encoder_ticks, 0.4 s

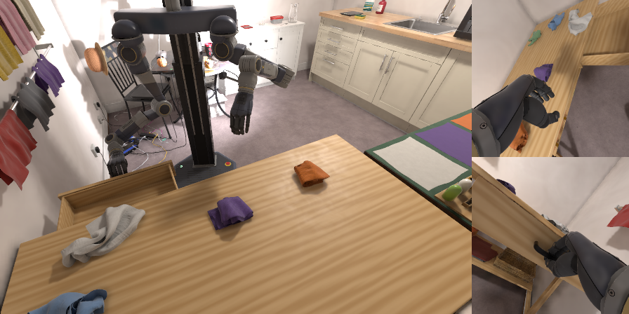R joints 89 -7 -35 75 82 -73 -110, 443 -286 692, 64 26 -72, 67 28 69, 0, tips 15 46 122, 21 53 124, 5 50 123, -12 52 122, -26 63 109. L joints 74 66 -73 118 66 -80 14, 443 246 947, 0 1 -100, -93 37 1, 32, tips 15 -23 124, 21 -71 125, 4 -71 125, -12 -71 122, -28 -73 109. Torso joints 529. Base. Camera 1168 215 1449, -74 2 -67, 5 100 -3
3062,1963,1655,2899,2980,1215,799,0,15,46,122,21,53,124,5,50,123,-12,52,122,-26,63,109,2890,2802,1220,3389,2797,1141,2206,32,15,-23,124,21,-71,125,4,-71,125,-12,-71,122,-28,-73,109,529,0,0,2048

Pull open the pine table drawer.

3079,1946,1705,2917,2958,1156,794,0,22,73,107,19,33,114,5,45,121,-12,44,119,-26,61,108,2892,2801,1220,3391,2797,1141,2206,32,15,-24,124,21,-70,125,4,-71,125,-12,-71,122,-28,-73,109,530,0,0,2048
